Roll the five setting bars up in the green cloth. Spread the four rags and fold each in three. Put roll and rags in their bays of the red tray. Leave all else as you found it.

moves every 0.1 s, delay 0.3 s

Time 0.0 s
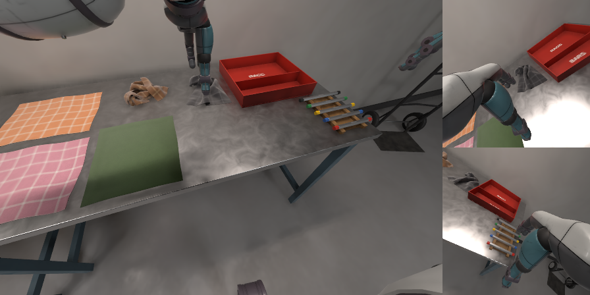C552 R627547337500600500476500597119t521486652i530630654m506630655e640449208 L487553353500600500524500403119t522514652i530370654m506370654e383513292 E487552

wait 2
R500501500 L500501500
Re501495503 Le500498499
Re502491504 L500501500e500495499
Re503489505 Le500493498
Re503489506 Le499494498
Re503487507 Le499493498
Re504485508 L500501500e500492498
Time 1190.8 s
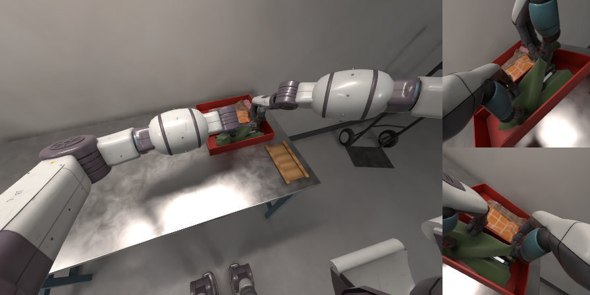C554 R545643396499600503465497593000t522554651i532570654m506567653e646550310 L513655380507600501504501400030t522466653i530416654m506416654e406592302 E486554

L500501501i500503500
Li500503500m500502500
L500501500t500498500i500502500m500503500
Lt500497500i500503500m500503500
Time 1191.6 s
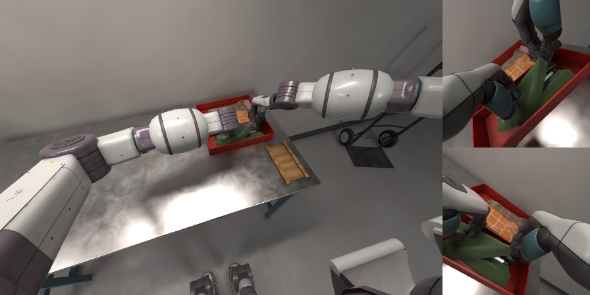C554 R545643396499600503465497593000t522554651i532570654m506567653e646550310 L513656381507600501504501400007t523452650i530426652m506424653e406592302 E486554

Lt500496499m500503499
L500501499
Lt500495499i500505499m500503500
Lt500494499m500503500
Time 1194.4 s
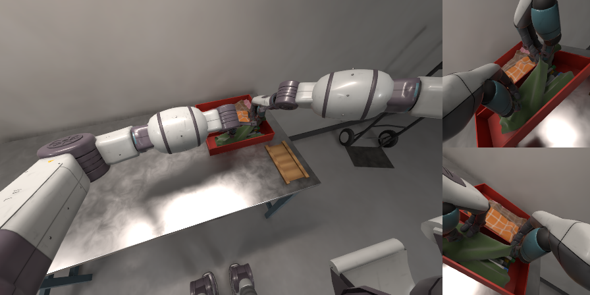C554 R545643396499600503465497593000t522554651i532570654m506567653e646550310 L513653380507600501504501400009t521456653i530426655m506428654e405591303 E486554

R500500502500498500500 L499492499t500501500i500499500m500499500
R501500503500497501500 L499493500t500505500i500495500m500495500
R501501504499495501500 L499495500t500508500i500492500m500492500
R502501505499494500500 L499494500t500511500i500489500m500489500
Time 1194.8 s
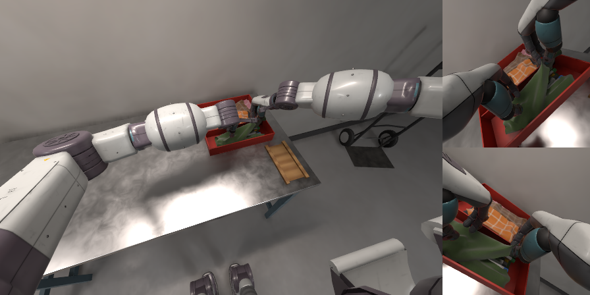C554 R545643396499600503464497593000t522554651i532570654m506567653e646550310 L513649380507600502504501400020t521462653i530422655m506422655e404589303 E486554

R501501506499493500500 L500495500501500500500t500511500i500489500m500489500
R501501507499492501500 L499495500t500510500i500490500m500490500
R501501507499491501500e497494504 L499495500t500507500
R502502508499490501500e497491505 L499494500501500500500
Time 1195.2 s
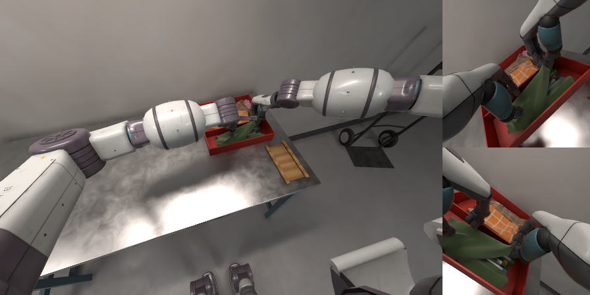C554 R545644398498600502458497591000t522554651i532570654m506567653e646549310 L512646380507600501504501400035t521469653i530414655m506414655e404588304 E486554

R502501508499490501500e496493505 L500495500
R502502508498490501500 L499496500501500500500
R502501509498490501500 L499494501
R502503508499489501500 L499497499501500500500
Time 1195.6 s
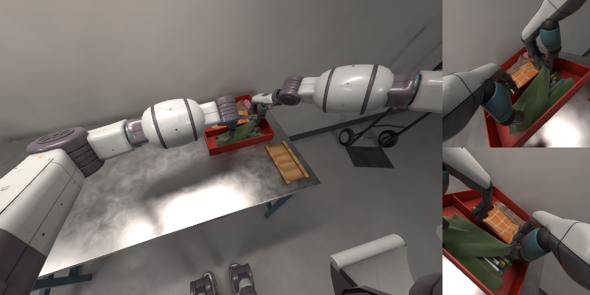C554 R546644401497600501447498585000t522554651i532570654m506567653e645547312 L512644380507600503504503400054t521479653i530405655m506405655e403587304 E486554

R502502508499490501500 L500497500
R502501508499490501500 L500496500501500500500
R502501508499491501500 L500496500501500500500
R502501507499491501500 L499497500
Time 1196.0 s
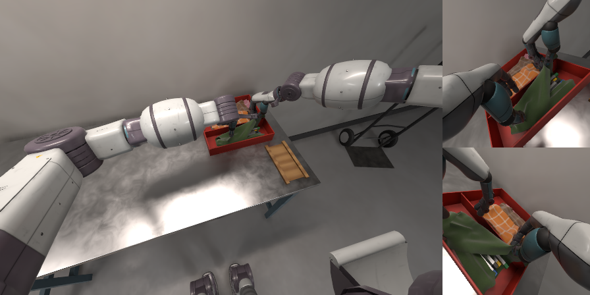C554 R546645404496600499436499577000t522554651i532570654m506567653e643546314 L512643380507600504504504400055t521480653i530405655m506404655e402586304 E486554

R501501506499492501500 L499497500501500500500
R501501506499493501500
R501501505499495501500 L500498500
R501501504500496501500
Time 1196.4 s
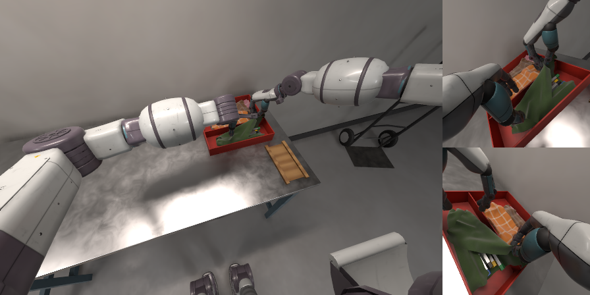C554 R547646408495600497425499567000t522554651i532570654m506567653e641547316 L511641380507600506504505400055t521480653i530405655m506404655e402586304 E486554

R501500503500497500500
hold
hold
hold
